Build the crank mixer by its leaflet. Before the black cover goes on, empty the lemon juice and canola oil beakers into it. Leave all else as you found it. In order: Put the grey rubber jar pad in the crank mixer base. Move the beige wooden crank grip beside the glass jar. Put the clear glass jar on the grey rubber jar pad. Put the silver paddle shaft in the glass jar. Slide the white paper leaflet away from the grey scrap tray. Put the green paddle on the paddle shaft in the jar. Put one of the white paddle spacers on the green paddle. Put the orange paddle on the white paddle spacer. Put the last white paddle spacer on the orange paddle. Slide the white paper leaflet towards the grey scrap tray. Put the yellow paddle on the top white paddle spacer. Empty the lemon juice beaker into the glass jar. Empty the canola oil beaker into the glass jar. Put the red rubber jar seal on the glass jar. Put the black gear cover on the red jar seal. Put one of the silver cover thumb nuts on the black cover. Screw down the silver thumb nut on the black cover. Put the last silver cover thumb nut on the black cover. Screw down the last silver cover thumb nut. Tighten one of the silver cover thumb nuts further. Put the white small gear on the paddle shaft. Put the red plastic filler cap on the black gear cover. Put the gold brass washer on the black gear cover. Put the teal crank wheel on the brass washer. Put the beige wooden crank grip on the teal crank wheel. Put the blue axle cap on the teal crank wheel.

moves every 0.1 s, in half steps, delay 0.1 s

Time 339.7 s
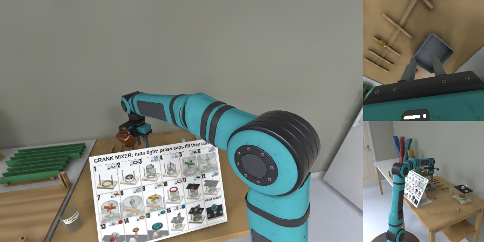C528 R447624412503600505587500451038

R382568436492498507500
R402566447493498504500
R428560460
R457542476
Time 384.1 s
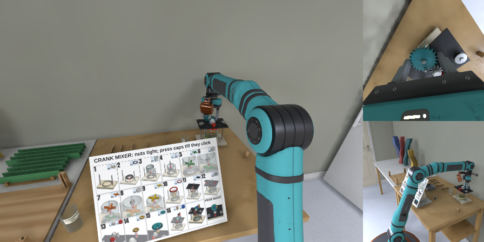C528 R543615475500600500590500456069

hold
hold
hold
hold
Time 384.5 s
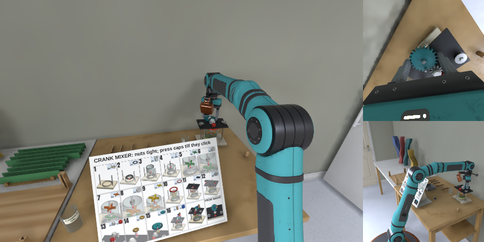C528 R543615475500600500590500456069

hold
R502498499500500500514
R502498499500500500513
hold
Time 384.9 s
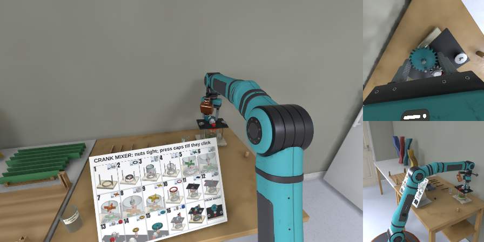C528 R543615475500600500590500456082

hold
hold
hold
hold
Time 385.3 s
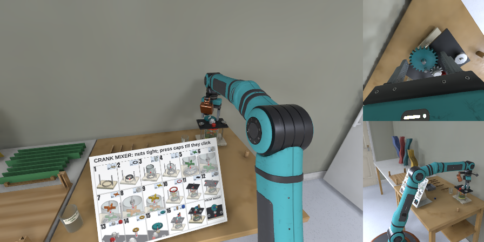C528 R543615475500600500590500456082

hold
hold
R501494497
R501472497
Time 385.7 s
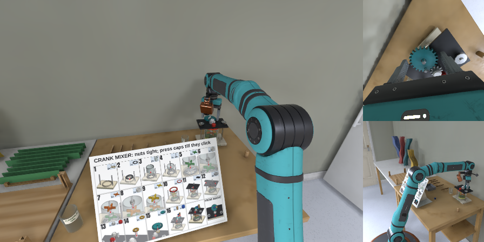C528 R543615475500600500590500456082

R503448496
R508432489500508500500
R517432480500518500500
R538446456500538500500
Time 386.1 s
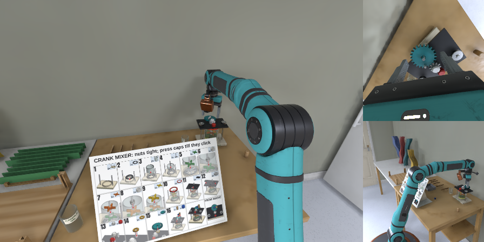C528 R543609475500600500589500455082

R559462432500560500460
R581484408500580500460
R593502395501592502460
R598522390500598500479
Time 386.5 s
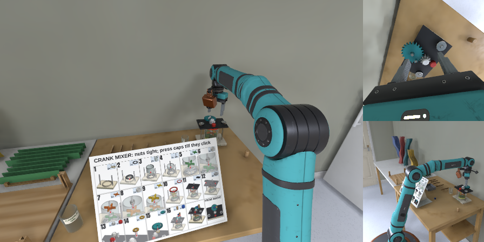C528 R551603467500600500575500434059

R599536387500600500500
R597546387500600500500
R595554388500598500500
R593562392500596500500
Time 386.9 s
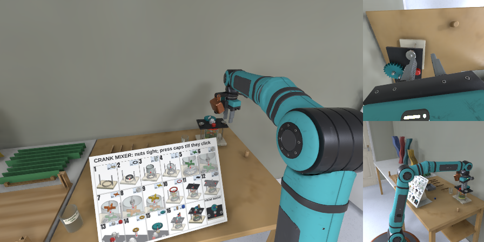C528 R565608450500600500532500405038

R589572397500592500500
R582584405500586500500
R573592413500576498500
R555588433500558498500
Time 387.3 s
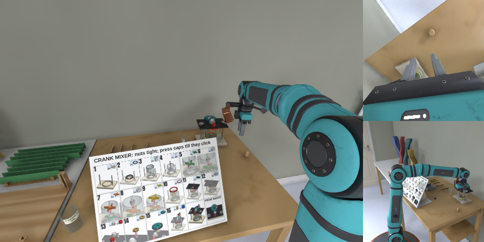C528 R579618434499600500482500402038

R537578454499540498500
R521552475
R508530488
hold
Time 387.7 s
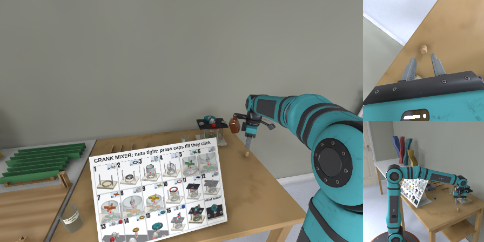C528 R587631426500600500457500410038

hold
hold
hold
hold
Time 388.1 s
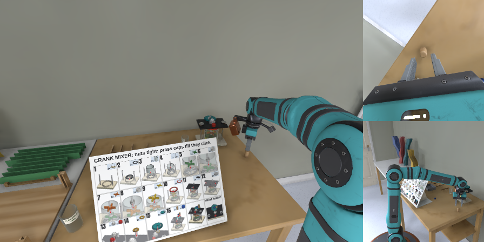C528 R587633426500600500456500410038

hold
hold
hold
hold
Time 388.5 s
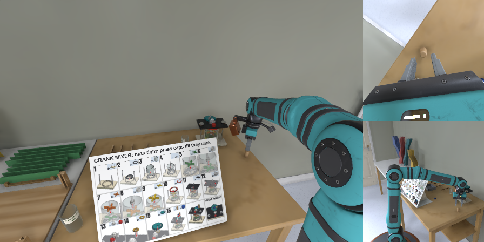C528 R587633426500600500456500410038

hold
hold
hold
hold
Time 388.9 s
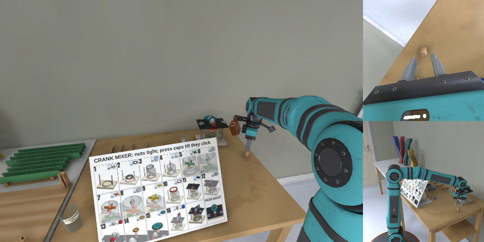C528 R587633426500600500456500410038

hold
hold
hold
R501518497
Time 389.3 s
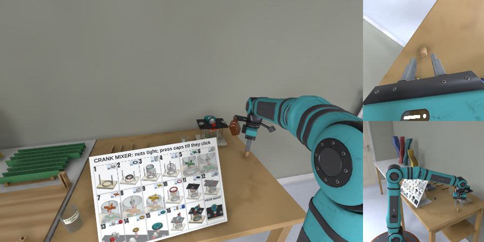C528 R587633426500600500456500410038

R502540499
R502558499
R502562499
R501544497
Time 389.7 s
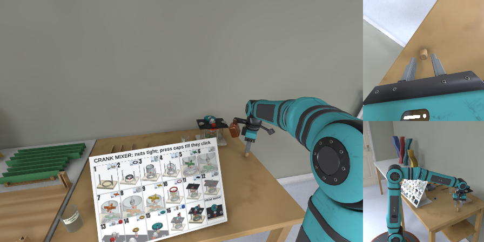C528 R587637426500600500456500410038

hold
hold
hold
hold
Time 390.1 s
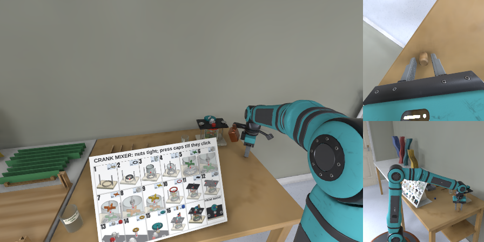C528 R587643426500600500456500410038

R499498498500500500462
hold
hold
hold
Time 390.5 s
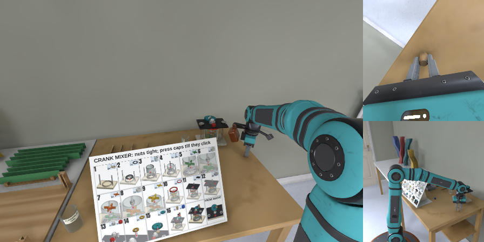C528 R587643426500600500456500410020

R499488498
R499472498
R499452498
R499432498
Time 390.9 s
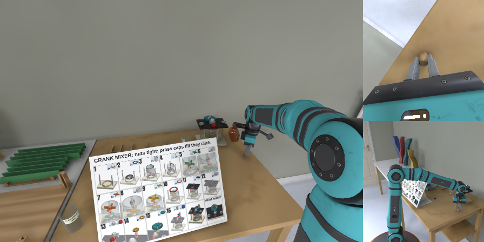C528 R587642426500600500456500410020

R499426498
R500430500
R501446497
hold
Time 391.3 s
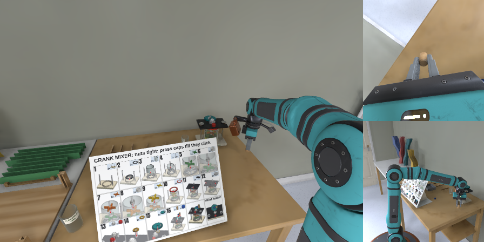C528 R587631426500600500456500410020

hold
hold
hold
hold
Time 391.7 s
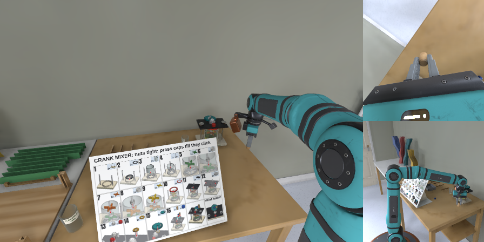C528 R587629426500600500456500410020

hold
hold
hold
hold
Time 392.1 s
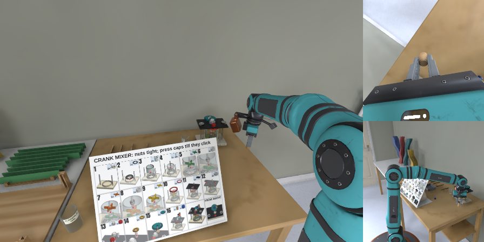C528 R587628425500600500456500410020

hold
hold
hold
R488482508500502500500
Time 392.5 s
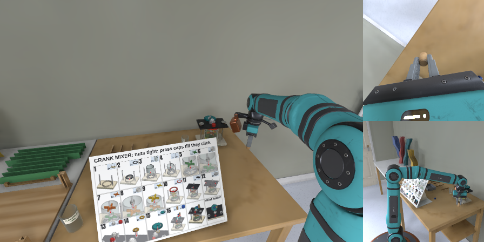C528 R587628425500600500456500410020

R477464520
R455444540500504500500
R437430558500504500500
R421422571500506500500
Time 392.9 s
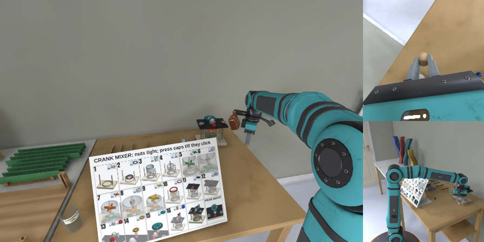C528 R584623429500600500455500411020

R412418579500508500500
R408420584501508502500
R404420588501508502500
R402424588501508502500
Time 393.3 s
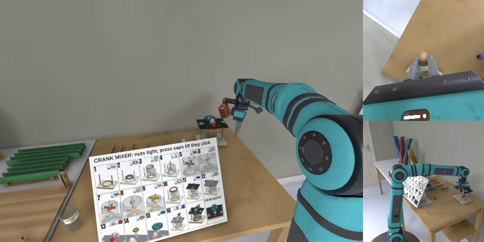C528 R572613440501600500452500412020

R401426590501508502500
R400432590500510500500
R401438591500510500500
R405450586500508500500
